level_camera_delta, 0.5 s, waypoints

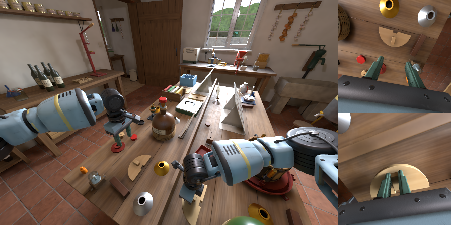R 84 565 201, 0 100 1, 52 -1 85, 17. L -210 404 369, 0 100 0, -43 0 -90, 53. Base. Camera 635, 0 56 83, 100 0 0

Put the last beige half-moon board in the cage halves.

R527395507500581500483 L508617508500502500500 B500500500
